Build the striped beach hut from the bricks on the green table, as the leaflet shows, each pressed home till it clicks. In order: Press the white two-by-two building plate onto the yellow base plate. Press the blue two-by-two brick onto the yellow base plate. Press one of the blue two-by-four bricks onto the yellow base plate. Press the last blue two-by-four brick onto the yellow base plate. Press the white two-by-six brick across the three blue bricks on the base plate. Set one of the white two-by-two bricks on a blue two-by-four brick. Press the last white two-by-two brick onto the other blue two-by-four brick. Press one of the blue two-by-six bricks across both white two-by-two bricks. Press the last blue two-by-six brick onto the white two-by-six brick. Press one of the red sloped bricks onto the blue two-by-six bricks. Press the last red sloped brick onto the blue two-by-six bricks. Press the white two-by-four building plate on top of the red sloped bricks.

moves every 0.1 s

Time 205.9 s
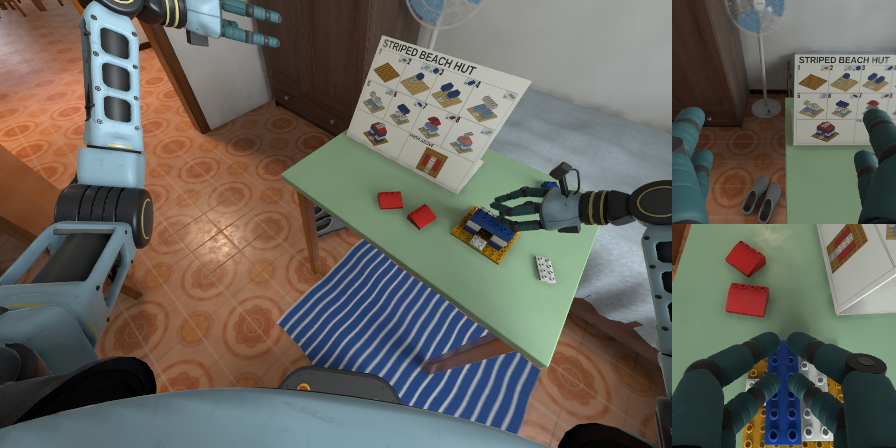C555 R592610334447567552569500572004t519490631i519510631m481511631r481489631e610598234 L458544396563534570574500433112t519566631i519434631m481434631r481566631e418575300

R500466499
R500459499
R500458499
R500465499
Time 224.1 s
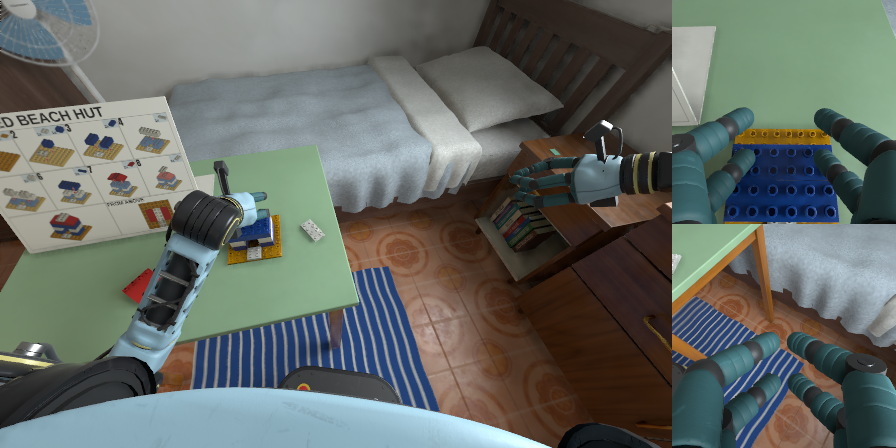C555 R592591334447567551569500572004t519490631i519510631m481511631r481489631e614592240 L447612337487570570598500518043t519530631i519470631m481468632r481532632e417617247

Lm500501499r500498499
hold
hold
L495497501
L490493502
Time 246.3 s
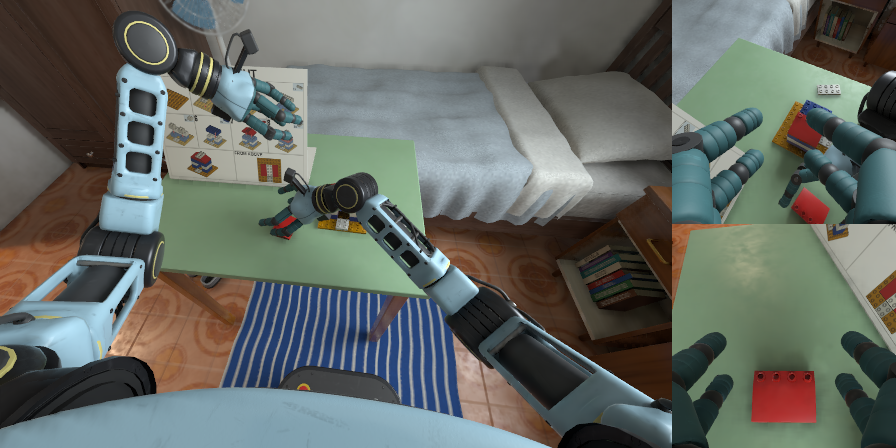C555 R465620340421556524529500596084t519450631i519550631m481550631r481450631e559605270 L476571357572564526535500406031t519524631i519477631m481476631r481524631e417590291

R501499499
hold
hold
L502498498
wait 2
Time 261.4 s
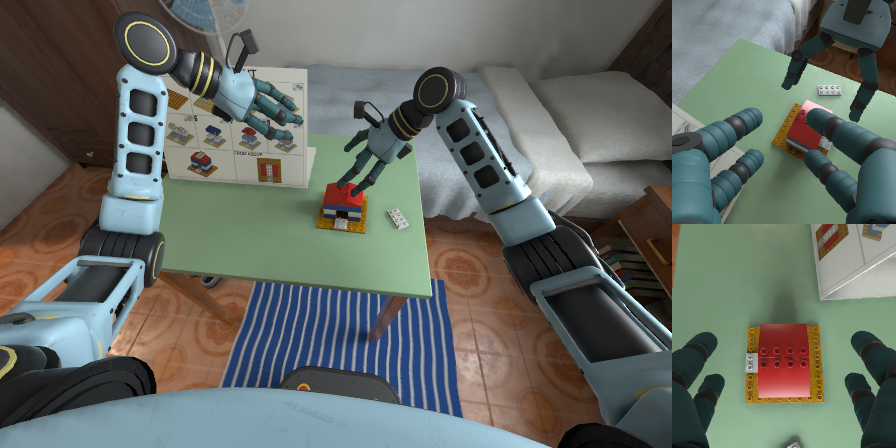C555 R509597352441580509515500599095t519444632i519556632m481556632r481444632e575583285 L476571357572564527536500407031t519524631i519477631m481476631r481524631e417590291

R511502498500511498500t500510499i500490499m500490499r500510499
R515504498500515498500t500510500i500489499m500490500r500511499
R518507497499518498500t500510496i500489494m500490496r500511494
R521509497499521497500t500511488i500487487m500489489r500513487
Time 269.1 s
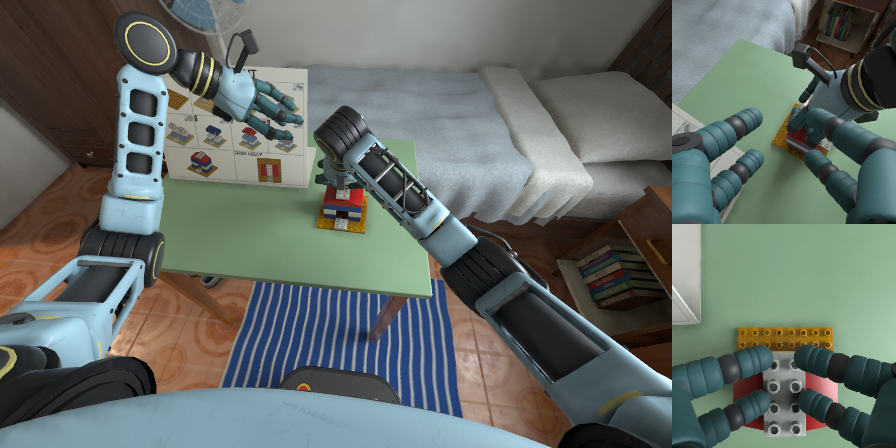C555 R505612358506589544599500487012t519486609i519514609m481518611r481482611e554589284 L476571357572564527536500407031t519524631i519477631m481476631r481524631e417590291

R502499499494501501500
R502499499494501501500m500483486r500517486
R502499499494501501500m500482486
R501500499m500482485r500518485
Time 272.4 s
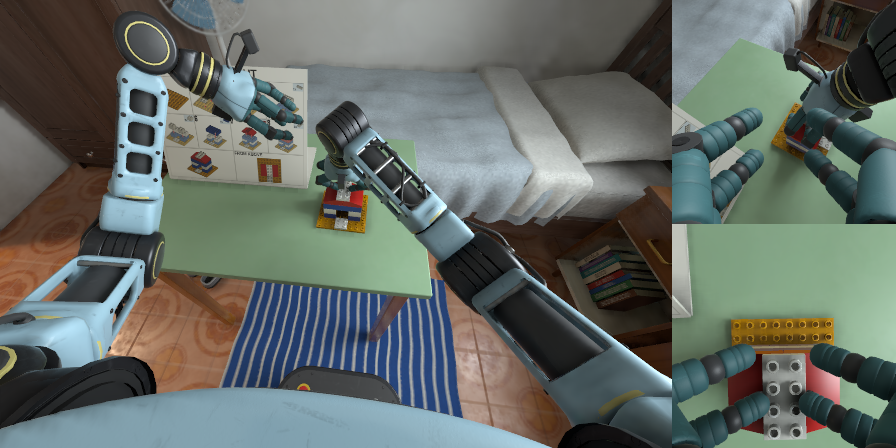C555 R505615358506593536599499486033t519475611i519524611m481518609r481482609e553587285 L476571357572564527536500407031t519524631i519477631m481476631r481524631e417590291

Rm500489490r500510491
Rm500491491r500509492
Rm500492493r500508494
Rm500494495r500506495
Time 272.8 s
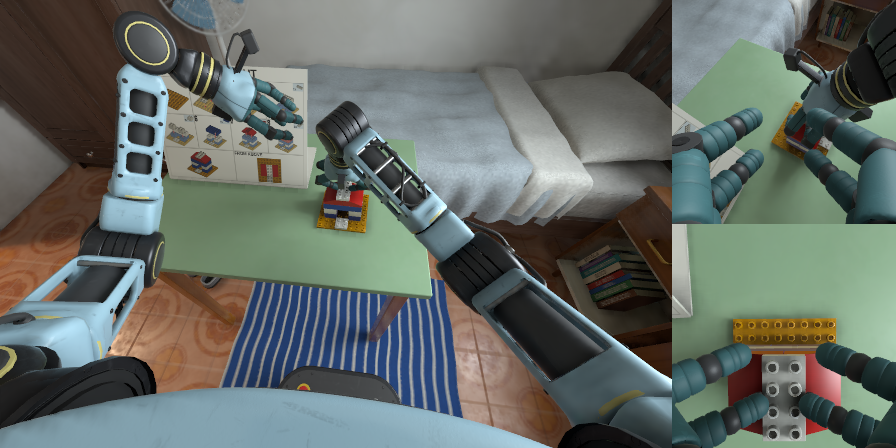C555 R505615358506593536599499486039t519472613i519528612m481518608r481482608e553587285 L476571357572564527536500407031t519524631i519477631m481476631r481524631e417590291

Rm500496497r500504497
Rm500497498r500503498
Rm500499499r500501499
Rm500501500r500499500
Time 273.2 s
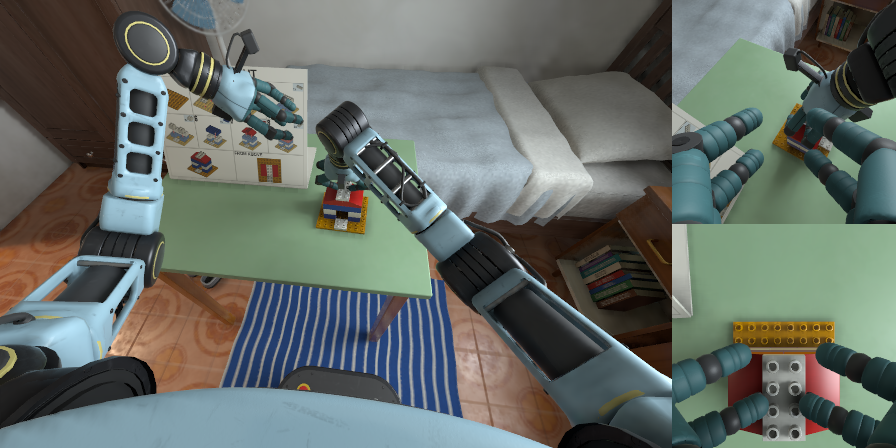C555 R505615358506593536599499486039t519472613i519528612m481518608r481482608e553587285 L476571357572564527536500407031t519524631i519477631m481476631r481524631e417590291

Rm500505502r500496502
Rm500509505r500492504
Rm500509505r500491504
hold
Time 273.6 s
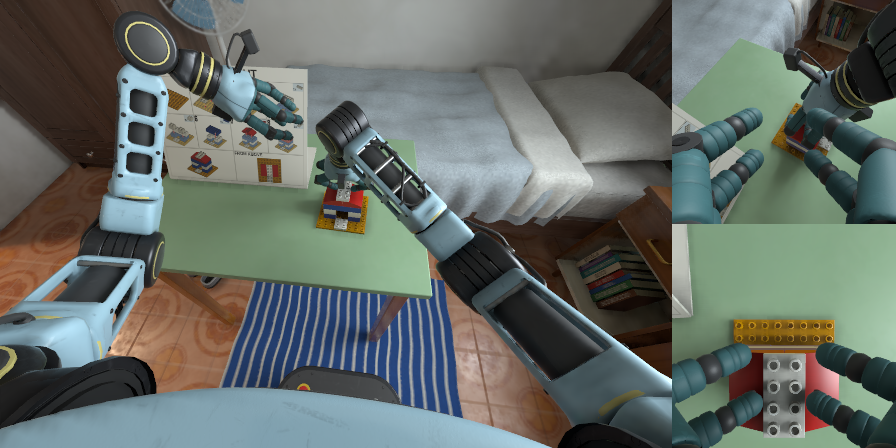C555 R505615358506593536599499486039t519472613i519528612m481523610r481477610e553587285 L476571357572564527536500407031t519524631i519477631m481476631r481524631e417590291

Rr500496502
hold
Rm500501500
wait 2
R501492499
R501485499
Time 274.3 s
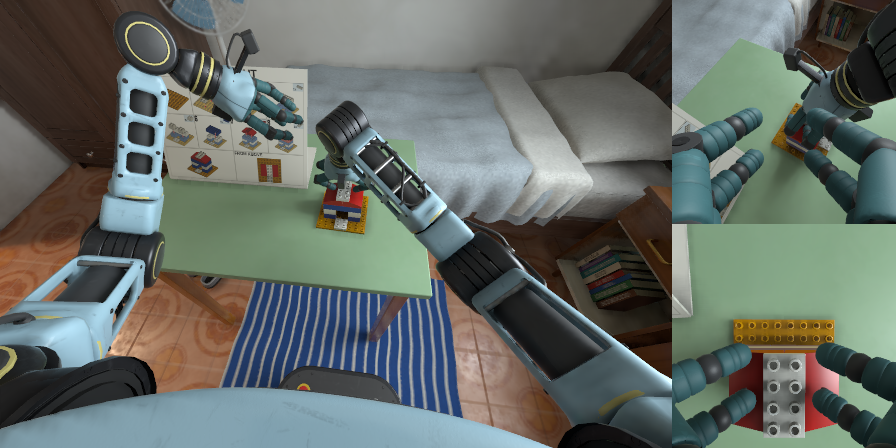C555 R505614358506593536599499486039t519472613i519528612m481528612r481472612e553587285 L476571357572564527536500407031t519524631i519477631m481476631r481524631e417590291

R501475499
R500471499
R500471499
R500476499
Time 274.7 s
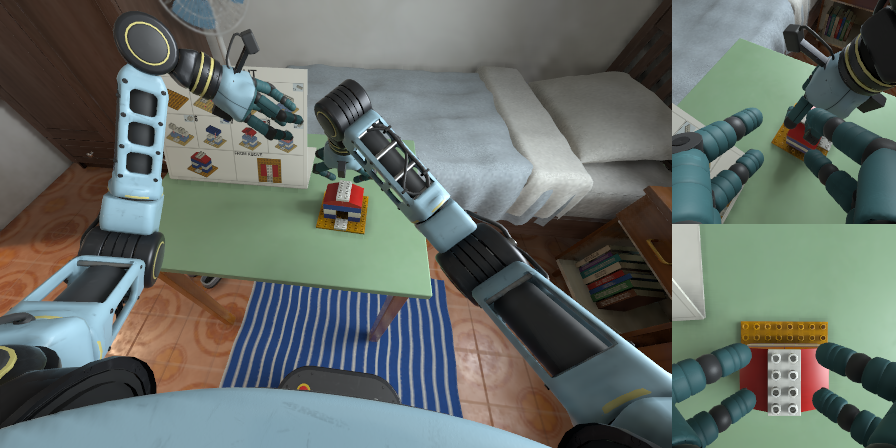C555 R505606358506593537599500486039t519472613i519528612m481528612r481472612e552584287 L476571357572564527536500407031t519524631i519477631m481476631r481524631e417590291

R501485499
R501492499
hold
hold
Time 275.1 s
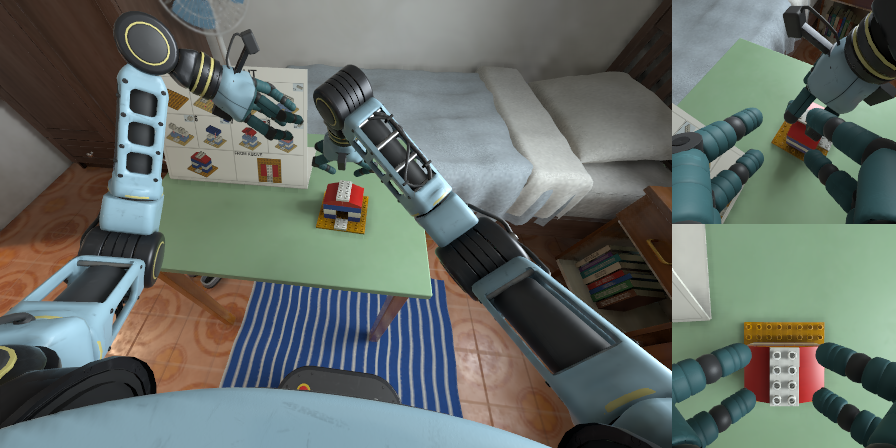C555 R505602358506593536599499486039t519472613i519528612m481528612r481472612e551582287 L476571357572564527536500407031t519524631i519477631m481476631r481524631e417590291

hold
R504496497502499500500t500488512i500514515m500514515r500486515e506499502
R507492494503497500500t500476518i500527519m500527519r500473519
R514484488507495499500t500467516i500533516m500532516r500468516
R519479483510493499500t500477508i500523507
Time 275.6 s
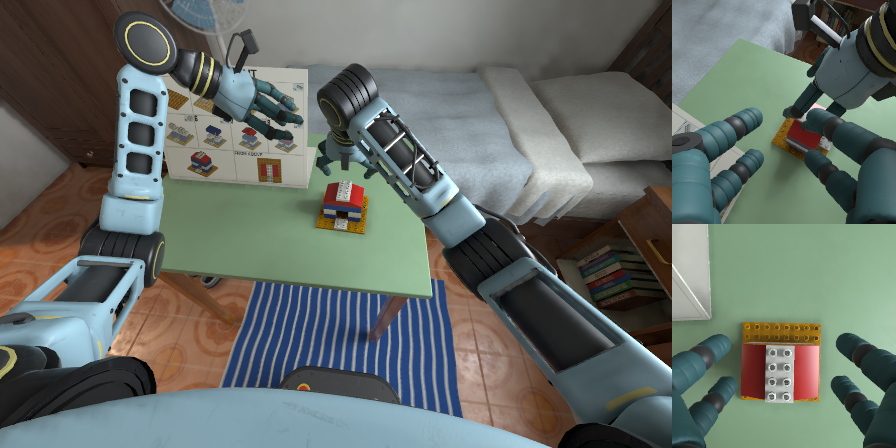C555 R507599356505592540599500489086t519448630i519551630m481551630r481449630e555583287 L476571357572564527535500407031t519524631i519477631m481476631r481524631e417590291

R525475478513490499500i500513502m500513502r500487502
R529474475514488499500t500494500i500507500m500508500r500493500
R532477473515488500500r500496499
R533482472516488500500t500498499
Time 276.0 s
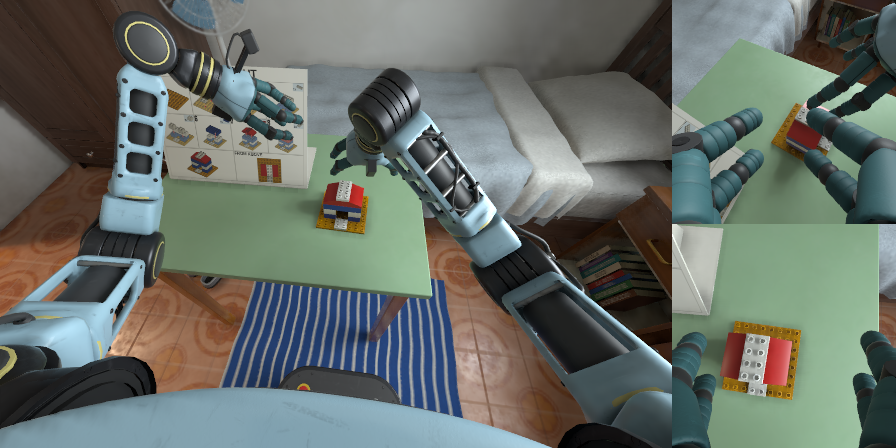C555 R516591349499583555600500502112t519434632i519565632m481565631r481435632e568589284 L476571357572564527535500406031t519524631i519477631m481476631r481524631e417590291

R534488472516488501500
R533493472516487501500e552518467
R531498474514488502500
R527502477512489502500
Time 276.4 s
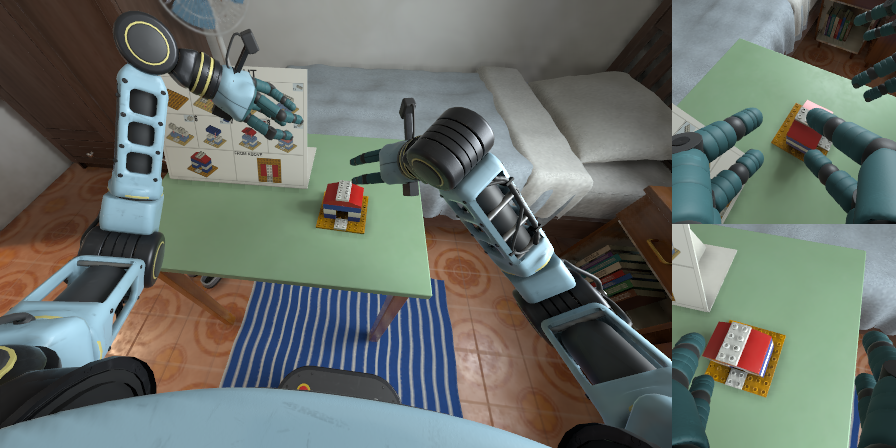C555 R527587340488571569599500516112t519434631i519566631m481566631r481434631e585596273 L476571357572564527535500406031t519524631i519477631m481476631r481524631e417590291

R521503482509492502500
R514503488506495501500
hold
R502501497501499500500
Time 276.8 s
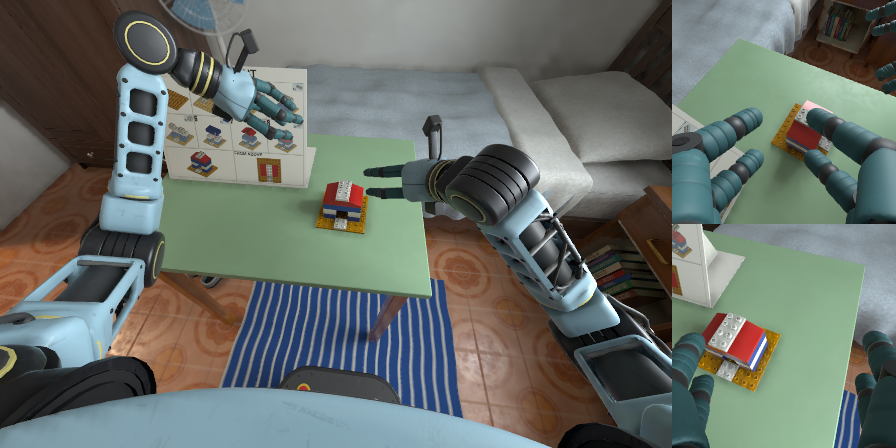C555 R532588336482565574597500524112t519434631i519566631m481566631r481434631e594599263 L476571357572564527535500406031t519524631i519477631m481476631r481524631e417590292

hold
hold
hold
Lt500512500i500488500m500488500r500511500
Lt500524500i500476500m500477500r500523500
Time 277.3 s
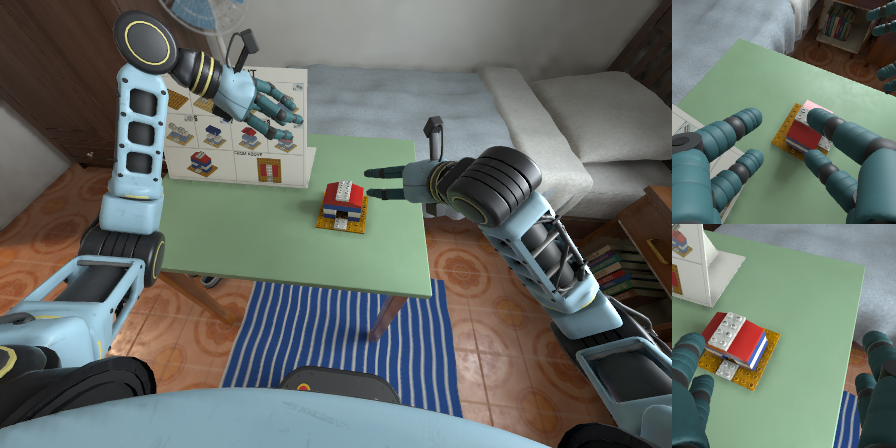C555 R532588335481564574597500524112t519434631i519566631m481566631r481434631e594599263 L476571357572564527535500407035t519526631i519475631m481474631r481526631e417590292

Lt500530500i500466500m500466500r500534500
Lt500529500i500471501m500471501r500529501
Li500480500m500479500r500522499
Lt500511499i500487499m500488499r500512499
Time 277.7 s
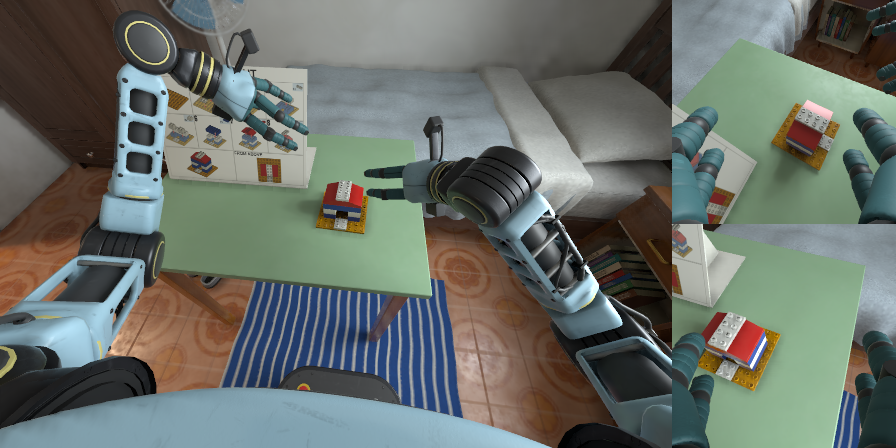C555 R532588335481565574597500524112t519434631i519566631m481566631r481434631e594599263 L476571357572564527536500407100t519559632i519443632m481443632r481557633e417590292

hold
Lm500497499r500503499
Lt500501500
hold
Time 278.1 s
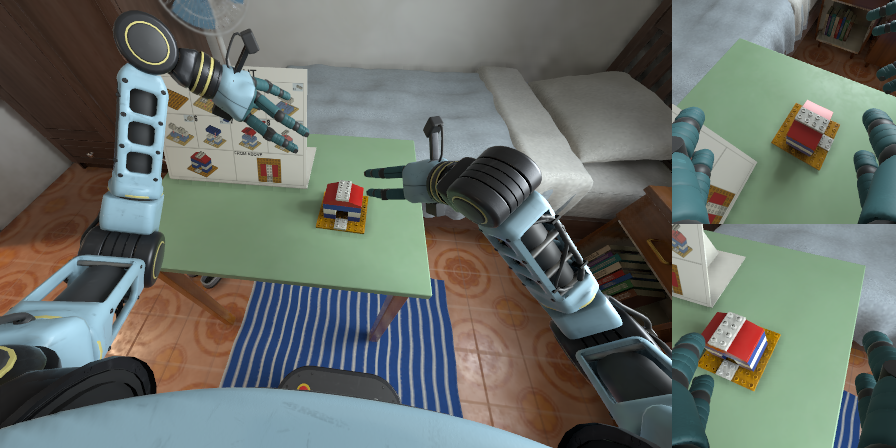C555 R532588335481565574597500524112t519434631i519566631m481566631r481434631e594599263 L476571357572564527536500407112t519566631i519434631m481434631r481566631e417590292

hold
hold
hold
hold
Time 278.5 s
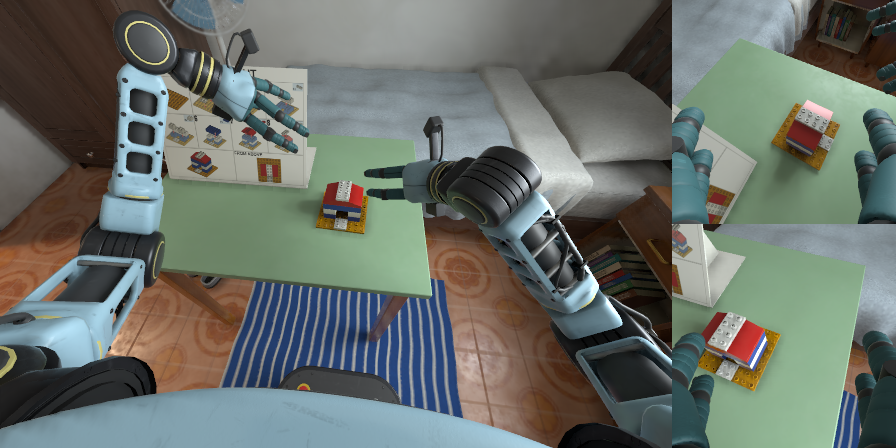C555 R532588335481565574597500524112t519434631i519566631m481566631r481434631e594599263 L476571357572564527536500407112t519566631i519434631m481434631r481566631e417590292

hold
hold
hold
hold
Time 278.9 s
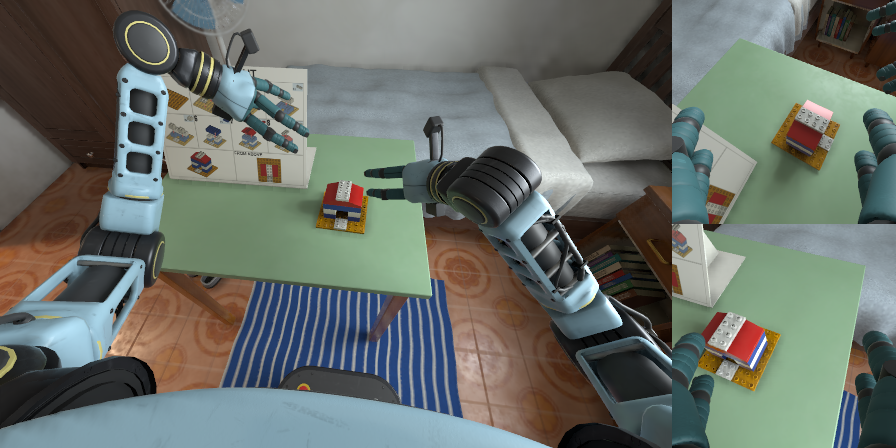C555 R532588335481565574597500524112t519434631i519566631m481566631r481434631e594599263 L476571357572564527536500407112t519566631i519434631m481434631r481566631e417590292

done
